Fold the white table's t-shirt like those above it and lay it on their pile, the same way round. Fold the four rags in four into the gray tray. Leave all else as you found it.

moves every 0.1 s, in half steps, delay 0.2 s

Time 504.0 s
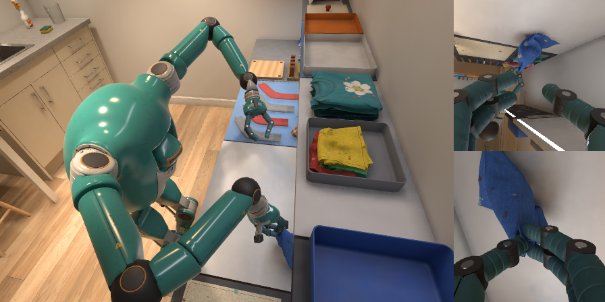C545 R522682345536593504408535519000t500493645i512502647m488504646e451622286 L519663429515550415598500518026t500522645i512479646m488479647e472600534

R488462535504498498500
R490462535
R490460535502500500500
R490460535502498498500
R490462533504498498500
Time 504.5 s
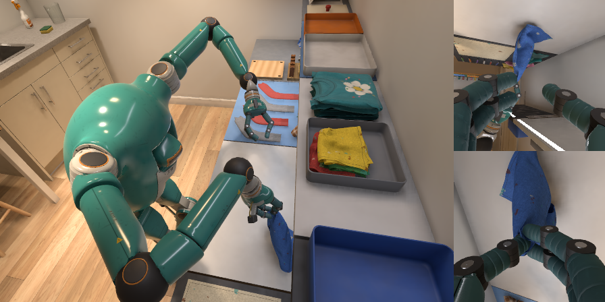C545 R519670355537593507408535519000t500493645i512502647m488504646e455618289 L519663429515550415598500518026t500522645i512479646m488479647e472600534

R490460533
R492458534504500500500
R494460534504500502500e517476517
R494458534504498502500
R494458532
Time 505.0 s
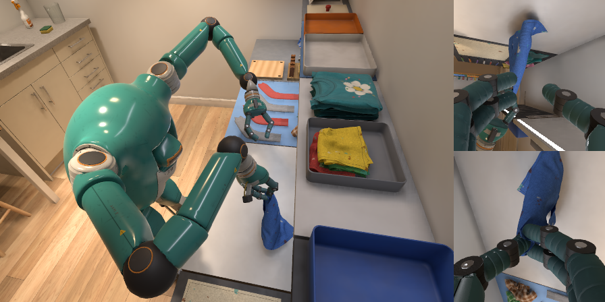C545 R517661364538592510408535519000t500493645i512502647m488504646e458614292 L519663429515550415598500518026t500522645i512479646m488479647e472600534

R496458532504500502500
R496456532504500502500
R496456530504498500500
R496456528504498500500
R499454526
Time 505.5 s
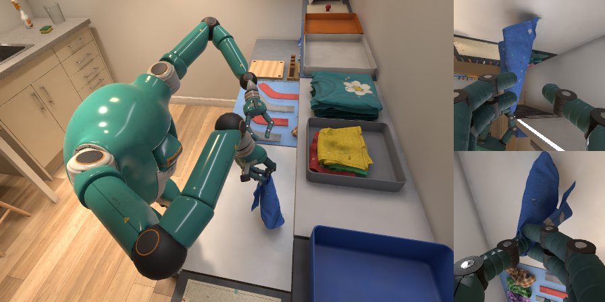C545 R515649373536592513408533519000t500493645i512502647m488504646e462608297 L519663429515550415598500518026t500522645i512479646m488479647e472600534

R499454524502500502500
R499450522502500502500
R499450520504498502500
R499456516
R501460512
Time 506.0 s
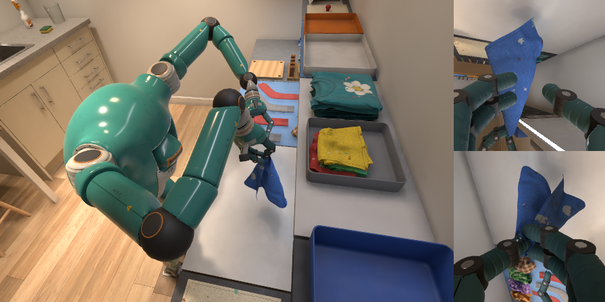C545 R515635380535592516407531519000t500493645i512502647m488504646e466601303 L519663429515550415598500518026t500522645i512479646m488479647e472600534

R501468510
R500480506502500500500
R500490502
hold
hold
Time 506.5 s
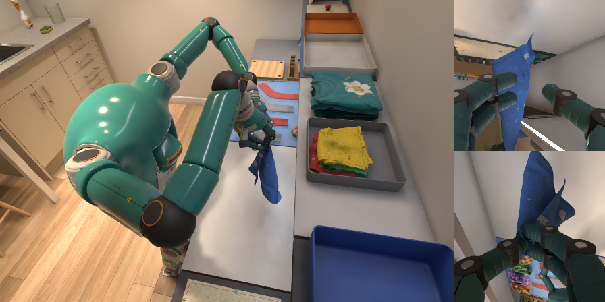C545 R515628382534592517407531519000t500493645i512502647m488504646e467598306 L519663429515550415598500518026t500522645i512479646m488479647e472600534

hold
hold
hold
hold
hold
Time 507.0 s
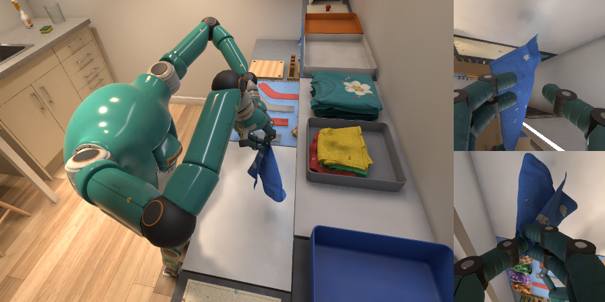C545 R515627382534592517407531519000t500493645i512502647m488504646e467598306 L519663429515550415598500518026t500522645i512479646m488479647e472600534

hold
hold
hold
hold
hold
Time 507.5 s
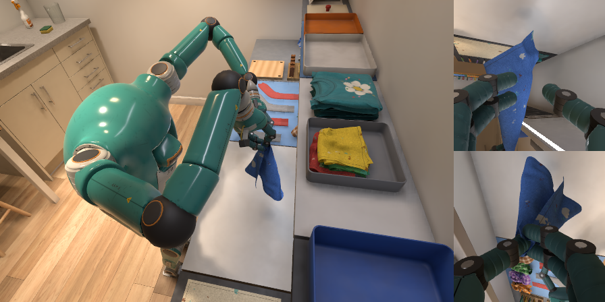C545 R515627382534592517407531519000t500493645i512502647m488504646e467598306 L519663429515550415598500518026t500522645i512479646m488479647e472600534

hold
hold
hold
hold
hold
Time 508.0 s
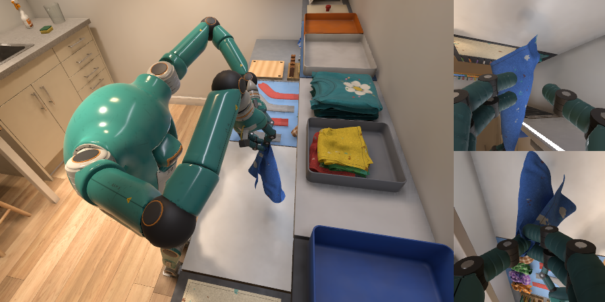C545 R515627382534592517407531519000t500493645i512502647m488504646e467598306 L519663429515550415598500518026t500522645i512479646m488479647e472600534

hold
hold
hold
hold
hold
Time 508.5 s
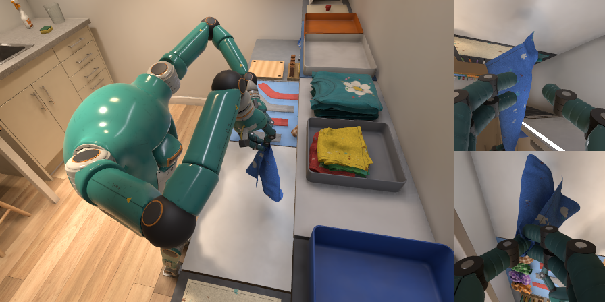C545 R515627382534592517407531519000t500493645i512502647m488504646e467598306 L519663429515550415598500518026t500522645i512479646m488479647e472600534

hold
hold
hold
hold
hold
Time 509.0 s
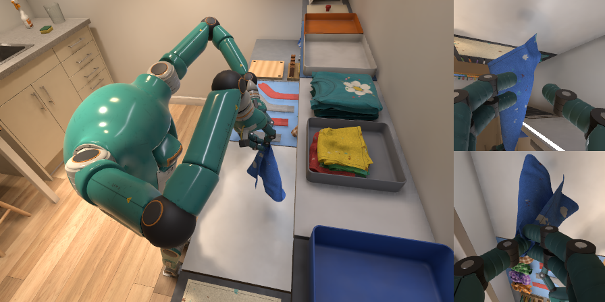C545 R515627382534592517407531519000t500493645i512502647m488504646e467598306 L519663429515550415598500518026t500522645i512479646m488479647e472600534

hold
hold
hold
R500500500500504502500
R500500500502510502500
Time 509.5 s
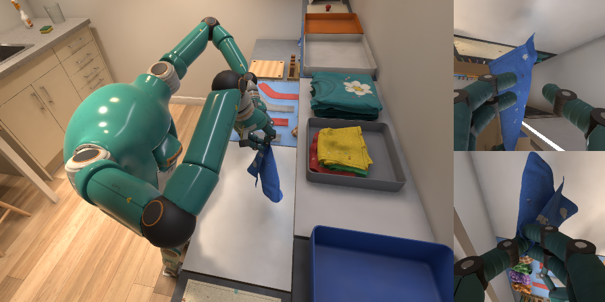C545 R515627382534592517407531519000t500493645i512502647m488504646e467598306 L519663429515550415598500518026t500522645i512479646m488479647e472600534

R500500500504516502500e498490502
R500500500504520502500
R500500500504526504500
R500500500506528504500
R502500498506528504500
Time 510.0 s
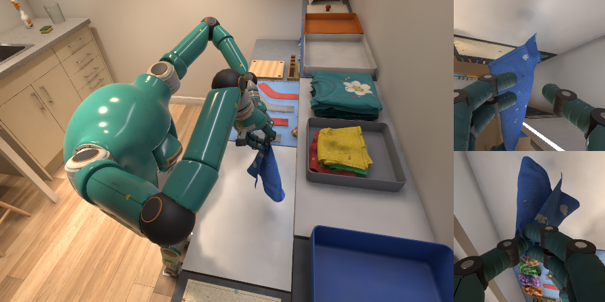C545 R515627382534593515410528532000t500493645i512502647m488504646e467596306 L519663429515550415598500518026t500522645i512479646m488479647e472600534

R502500498506530504500
R500500500506530504500
R500500500506528504500
R500500500506530504500
R502500500506530504500
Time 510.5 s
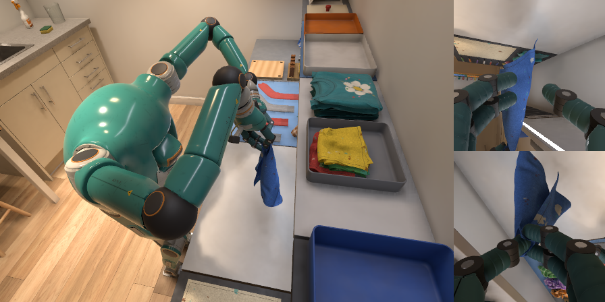C545 R515628381534593510421523557000t500493644i512502647m488504646e468595308 L519663429515550415598500518026t500522645i512479646m488479647e472600534

R502500500506528504500
R502500500506528504500
R500500500506530504500
R500500498504530504500
R500500498504530504500e502490508
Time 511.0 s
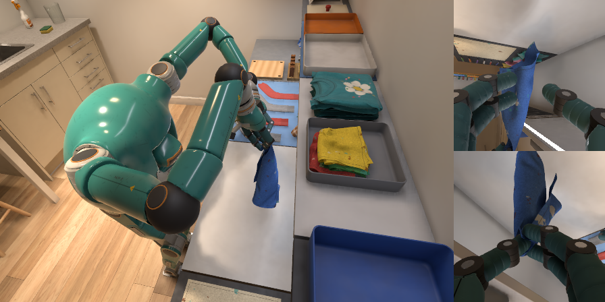C545 R516627381533594506439516578000t500493644i512502647m488503646e469594311 L519663429515550415598500518026t500522645i512479646m488479647e472600534

R502500500506530504500
R502498500506530502500
R502500498506528504500
R502500498506528504500
R500500500506530504500
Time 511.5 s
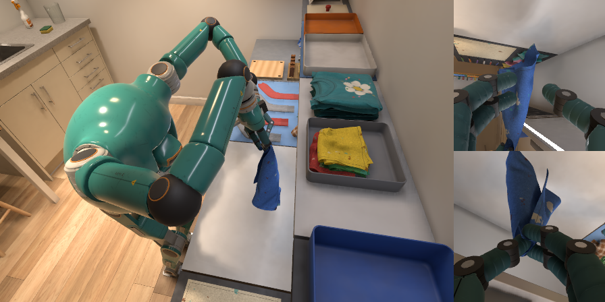C545 R516627381531595501463511592000t500493644i512502647m488503646e470592313 L519663429515550415598500518026t500522645i512479646m488479647e472600534

R500500500506530504500
R502500500506530504500
R502500498506530504500
R502498498506528504500e500488508
R502498500506528502500
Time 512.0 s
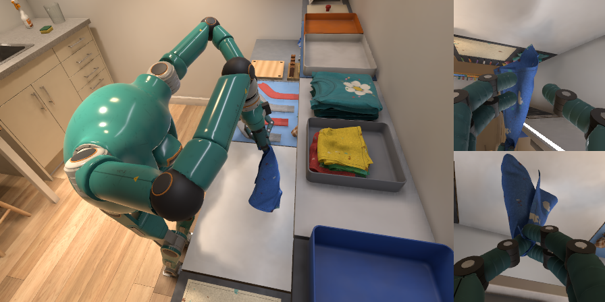C545 R516628381526596498489505599000t500493644i512502647m488503646e471592315 L519663429515550415598500518026t500522645i512479646m488479647e472600534

R502500500506530502500
R500504498506530504500
R502500498506528504500t500527483
R502498500506528504500
R502500500506530504500
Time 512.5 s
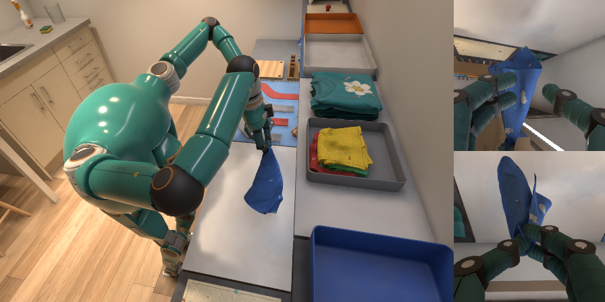C545 R516628380522597497517500599000t500493644i512502647m488503646e471590316 L519663429515550415598500518026t500522645i512479646m488479647e472600534

R500500498506530504500
R502500498506530504500
R502500498506530504500
R502500498506528504500
R502500498506528504500
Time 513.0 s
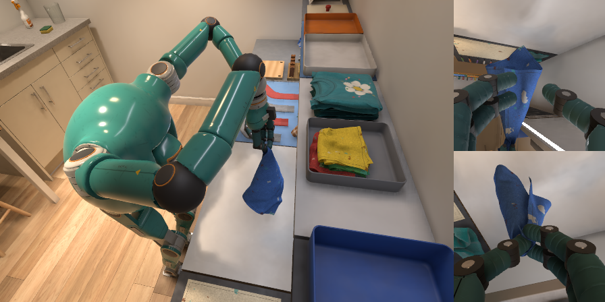C545 R517627380517598496543496590000t500493644i512502647m488503646e472590318 L519663429515550415598500518026t500522645i512479646m488479647e472600534

R500500498506530504500
R500500498506530504500
R502498498506528504500
R502500500504526504500e496492500
R502500500504524502500
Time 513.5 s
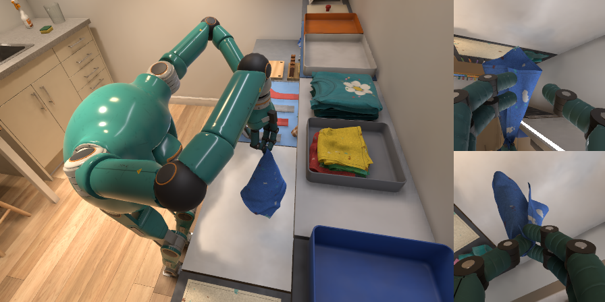C545 R517627379513599497566494575000t500493644i512502647m488503646e472590319 L519663429515550415598500518026t500522645i512479646m488479647e472600534

R502498498504518502500
R500500498502512502500
hold
R500500502500502500500
hold
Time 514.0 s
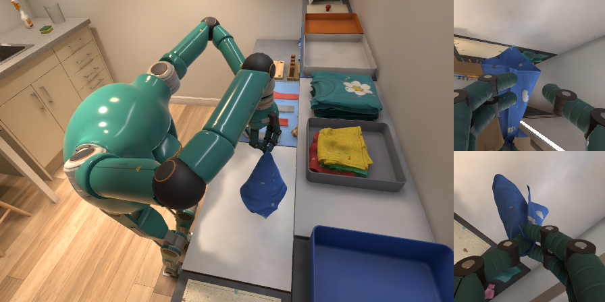C545 R517627379510599498578494562000t500493644i512502647m488503646e472589319 L519663429515550415598500518026t500522645i512479646m488479647e472600534

R500500500
hold
hold
hold
hold
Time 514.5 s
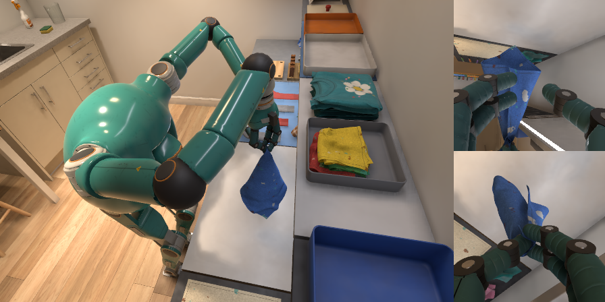C545 R517627379510599498578493562000t500493644i512502647m488503646e472589319 L519663429515550415598500518026t500522645i512479646m488479647e472600534

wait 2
L498502492
L495504484500498500500
L492506473500496500500
L492506467500494500500
L490508459500494500500
L489510453500494500500
